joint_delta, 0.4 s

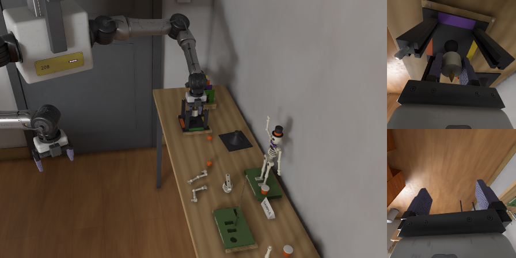R joints 82 37 -77 90 83 -98 52, 579 -204 268, 0 0 -100, 0 100 0, 94. L joints 58 85 -86 103 81 -64 -2, 377 538 87, 0 0 -100, 37 93 0, 36. Torso joints 381. Base. Camera 1575 -401 1166, -62 49 -62, 57 82 7

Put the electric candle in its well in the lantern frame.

L458463481455480560504490 B500500500
